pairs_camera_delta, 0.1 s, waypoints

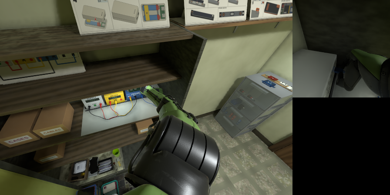R 93 -29 979, -1 30 95, 99 -16 6, 4, tips 18 32 107, 19 59 108, 7 43 69, -10 40 61. Base. Head -63 45. Camera 1650, 0 -71 -71

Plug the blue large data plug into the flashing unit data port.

position x=+1 y=-1 z=+1 rotation rx=+0.2 ry=+0.3 rz=-0.1 grip=-4 thumb thumb_x=+2 thumb_y=+15 thumb_z=-8 index index_x=+3 index_y=-15 index_z=-10 middle middle_x=+0 middle_y=+0 middle_z=-2 ring ring_x=+0 ring_y=+0 ring_z=-2 | base forward=+0 left=+0 turn_left=+0.0 | head pan=+0.1 tilt=+0.0
